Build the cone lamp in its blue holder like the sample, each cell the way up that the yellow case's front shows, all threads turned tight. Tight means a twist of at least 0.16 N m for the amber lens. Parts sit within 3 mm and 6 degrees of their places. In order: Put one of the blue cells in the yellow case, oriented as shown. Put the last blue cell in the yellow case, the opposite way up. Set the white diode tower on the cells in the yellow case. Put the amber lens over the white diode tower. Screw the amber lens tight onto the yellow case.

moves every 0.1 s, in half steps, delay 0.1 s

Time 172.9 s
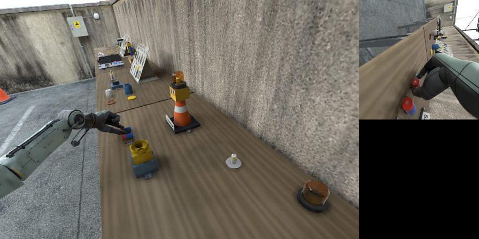C533 R419621424564571529458500591015t519532649i520582650m508552589r487549580e377574297

Ri500496500
Ri501496500
Ri501496500
Ri500496500
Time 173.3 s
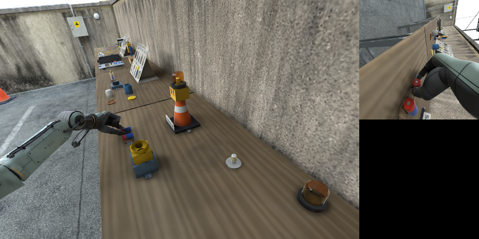C533 R419622424564571529458500591015t519531649i521578650m508552589r487549580e377574297

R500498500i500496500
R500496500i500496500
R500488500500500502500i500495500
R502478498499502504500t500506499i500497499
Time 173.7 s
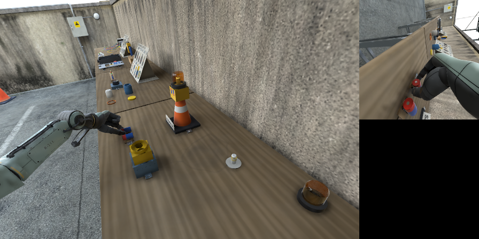C533 R419621424564571529458500591013t519531649i521574650m508552589r487549580e377574297

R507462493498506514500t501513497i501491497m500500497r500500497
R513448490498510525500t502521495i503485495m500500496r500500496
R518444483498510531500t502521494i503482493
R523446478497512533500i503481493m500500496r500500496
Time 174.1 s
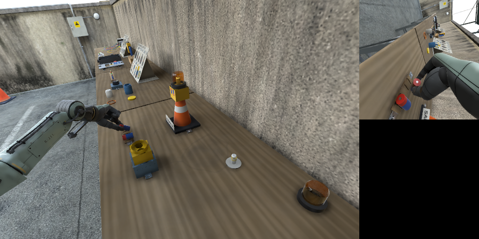C533 R420614422557578526462497593010t519533649i521573650m508552587r487549577e378574298

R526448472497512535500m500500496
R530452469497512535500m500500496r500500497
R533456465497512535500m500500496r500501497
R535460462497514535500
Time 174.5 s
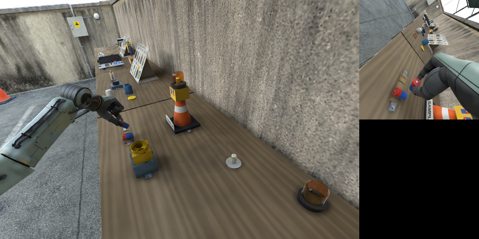C533 R425603416537590521472489595009t519534648i521572650m508552582r487549573e381573300

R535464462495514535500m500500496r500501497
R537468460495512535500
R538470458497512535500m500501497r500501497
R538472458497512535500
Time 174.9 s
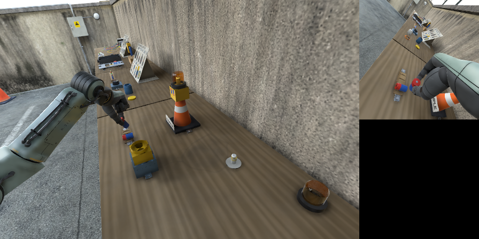C533 R431595407513598517485485598009t519534648i521572650m508553578r487550570e387572303

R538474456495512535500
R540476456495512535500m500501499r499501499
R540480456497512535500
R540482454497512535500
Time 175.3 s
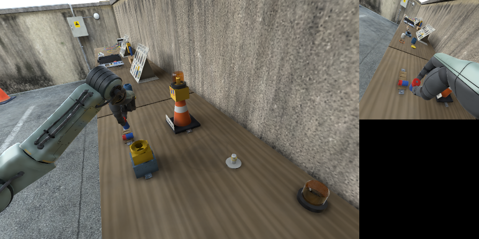C533 R440588396485598515500485599009t519534648i521572650m508554576r486551568e394571304

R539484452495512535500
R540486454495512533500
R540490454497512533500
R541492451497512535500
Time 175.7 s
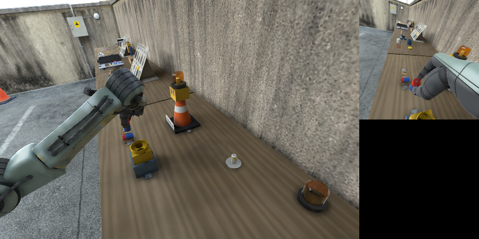C533 R447585385461591515513489599010t519534648i521572650m508554576r486552567e402569303

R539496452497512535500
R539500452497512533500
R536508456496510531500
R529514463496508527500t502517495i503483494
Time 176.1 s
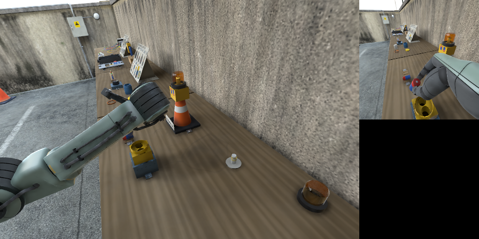C533 R455584374440578519524495597010t519534648i521572650m508554576r486552567e409567301

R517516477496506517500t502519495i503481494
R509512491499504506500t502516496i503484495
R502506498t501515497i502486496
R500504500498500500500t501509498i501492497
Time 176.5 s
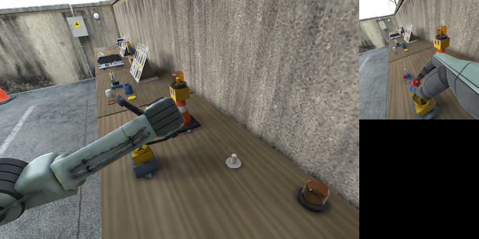C533 R458586370432571520528499596010t519534649i521572650m508554576r486552567e413566299

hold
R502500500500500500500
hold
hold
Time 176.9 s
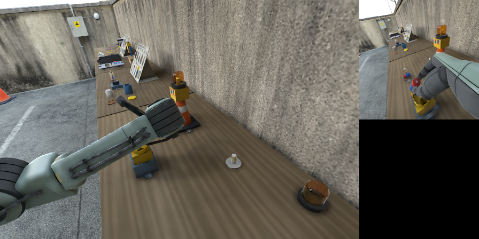C533 R458587370432571520528500596010t519534649i521573650m508554576r486552567e413566299

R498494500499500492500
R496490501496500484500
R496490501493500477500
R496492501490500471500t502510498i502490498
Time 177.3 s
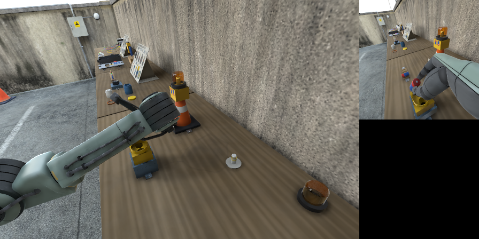C533 R458586370438577518528500596010t519534649i521573650m508554576r486552567e412566299

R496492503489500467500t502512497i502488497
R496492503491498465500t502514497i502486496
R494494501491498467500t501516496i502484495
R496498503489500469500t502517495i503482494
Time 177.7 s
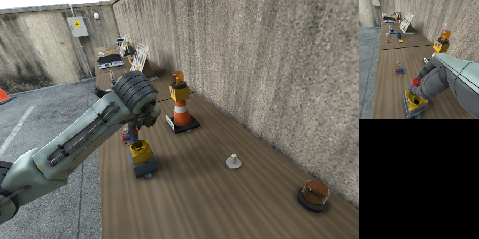C533 R458585370460591511528500596010t519534649i521573650m508554576r486552567e407568300

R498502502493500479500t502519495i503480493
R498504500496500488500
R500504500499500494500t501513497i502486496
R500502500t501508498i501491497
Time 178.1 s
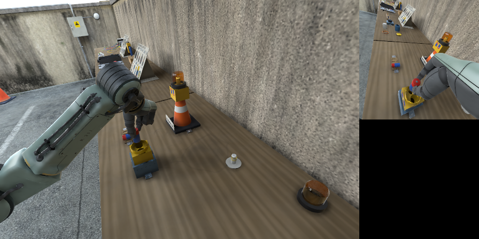C533 R459586370474596507528501596010t519535649i521573650m508554576r486552567e402570300

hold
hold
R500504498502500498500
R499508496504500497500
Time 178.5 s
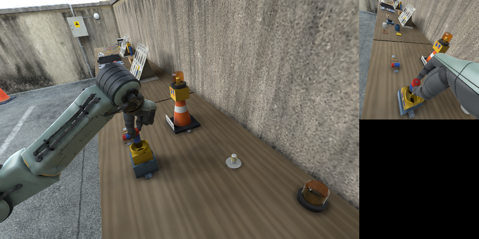C533 R459586370474596507528500596010t519534649i521573650m508554576r486552567e402570300

R500512498
R500514500t501510497
R500518500t501512497i502488496
R500520500t501514497i502486496
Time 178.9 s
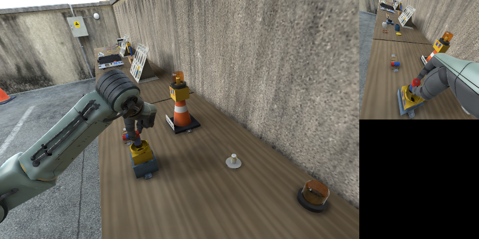C533 R459589370475596509528499596010t519534649i521573650m508554576r486552567e400571298

R500518500t502516496i503485495
R500518498t502518495i503483494
R500516500t502520494i503481493
R500512500
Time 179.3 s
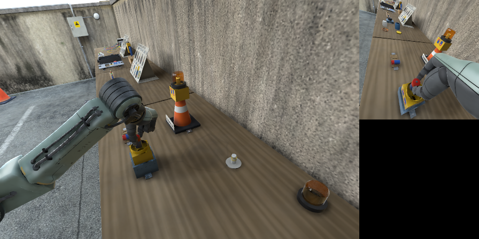C533 R459593370475596509528499596010t519534649i522572650m508554576r486552567e399571298

R500506500
R500504500t502519495
hold
hold
